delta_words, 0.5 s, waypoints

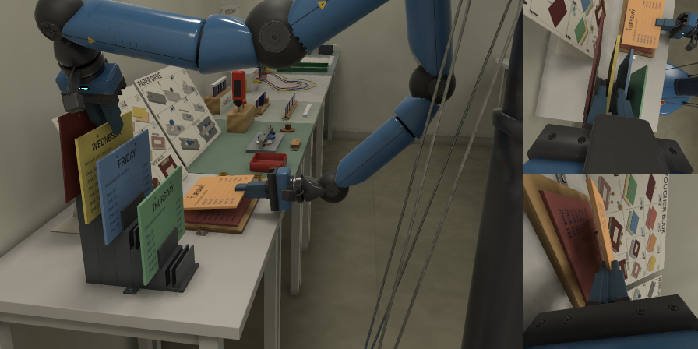R -51 474 1204, -98 10 18, -10 -99 2, 4. L -272 237 923, 9 86 51, 98 0 -18, 16. Base. Camera 533, 0 34 94, 100 0 0

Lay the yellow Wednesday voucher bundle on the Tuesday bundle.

R left 1 down 14 tipnear 1 tipright 4 close 4 L right 0 tipaway 0 close 16 B500500500
